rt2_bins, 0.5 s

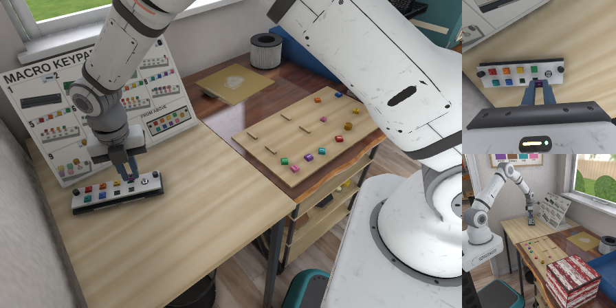R 652 91 72, 1 0 -100, -69 -73 0, 15. Base. Camera 202 366 577, 37 -61 -70, -87 -49 -4

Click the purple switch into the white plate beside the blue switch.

0 145 153 116 129 128 123 254 128 128 128
